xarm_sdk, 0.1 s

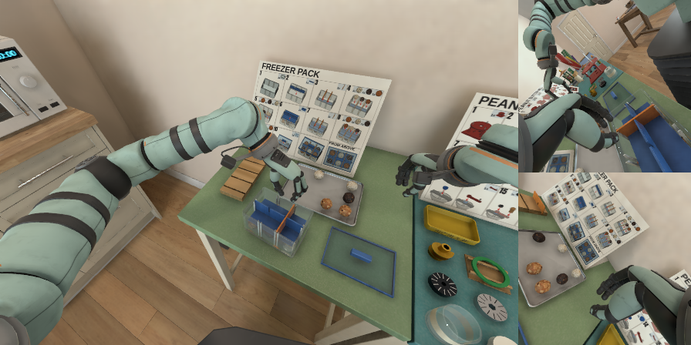R 482 -239 152, 0 0 -100, 100 0 0, 18, tips 13 24 105, 20 54 105, 6 55 106. L 444 14 122, -5 -10 -99, 24 96 -11, 18, tips 13 -25 104, 20 -55 106, 5 -55 105. Base. Camera 148 15 500, 67 15 -72, 19 -98 -3
right.set_servo_cartesian([482.0, -238.7, 152.4, 179.9, -0.2, 90.2])
right.set_gripper_position(187)
right.move_thumb(13.2, 24.3, 104.7)
right.move_index(19.7, 54.3, 104.9)
right.move_middle(5.9, 54.8, 105.5)
left.set_servo_cartesian([443.7, 13.6, 121.6, -173.6, -1.6, 165.7])
left.set_gripper_position(185)
left.move_thumb(12.8, -24.5, 104.0)
left.move_index(20.5, -54.7, 105.8)
left.move_middle(5.0, -54.6, 105.4)
base.move(0.0, 0.0, 0.0)

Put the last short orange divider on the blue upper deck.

right.set_servo_cartesian([482.4, -238.5, 152.3, 179.9, -0.2, 90.2])
right.set_gripper_position(188)
right.move_thumb(13.2, 24.4, 104.7)
left.set_servo_cartesian([469.9, 28.5, 128.6, -174.0, -1.9, 174.8])
left.set_gripper_position(186)
left.move_thumb(12.8, -23.6, 103.5)
left.move_middle(4.9, -54.9, 105.5)
